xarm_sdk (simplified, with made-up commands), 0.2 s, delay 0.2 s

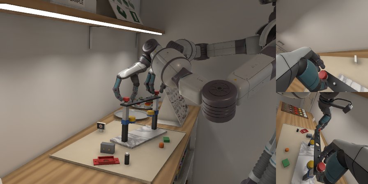R 618 77 1066, 0 -2 -100, 69 73 -1, 40, tips 22 28 153, 34 88 155, 9 88 154. L 707 321 1066, 0 0 -100, -80 -60 0, 39, tips 22 -28 154, 33 -88 155, 9 -87 155. Base. Camera 303 1468 1327, 28 -94 -19, -95 -30 5
right.set_servo_cartesian([617.7, 77.3, 1065.9, -179.4, 0.7, 136.6])
right.set_gripper_position(282)
right.move_thumb(21.5, 28.1, 152.6)
right.move_index(34.1, 87.8, 154.5)
right.move_middle(9.2, 88.2, 154.0)
left.set_servo_cartesian([706.8, 321.0, 1065.9, 179.9, 0.4, -53.0])
left.set_gripper_position(280)
left.move_thumb(21.6, -28.0, 153.6)
left.move_index(33.2, -87.7, 155.1)
left.move_middle(8.6, -87.5, 154.9)
base.move(0.0, 0.0, 0.0)

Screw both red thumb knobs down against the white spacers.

right.set_servo_cartesian([618.9, 77.5, 1066.5, -180.1, 0.2, 170.0])
right.set_gripper_position(201)
right.move_thumb(21.5, 35.2, 152.6)
right.move_index(34.1, 82.0, 154.5)
right.move_middle(9.2, 81.0, 154.0)
left.set_servo_cartesian([707.0, 321.7, 1065.5, 179.9, 0.4, -51.6])
left.set_gripper_position(192)
left.move_thumb(21.6, -34.0, 153.6)
left.move_index(33.2, -80.1, 155.1)
left.move_middle(8.6, -81.0, 154.9)
base.move(-0.1, 0.0, 0.0)
